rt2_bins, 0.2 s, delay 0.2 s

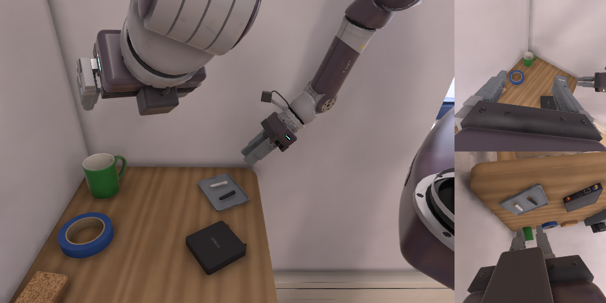R 508 -34 118, 42 60 -69, -80 59 3, 26. L 438 302 401, 79 -18 -59, -29 -95 -10, 94. Camera 101 486 553, 57 -61 -54, -72 -69 3

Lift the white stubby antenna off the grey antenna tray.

0 141 129 112 126 128 129 185 128 128 128 128 128 128 0
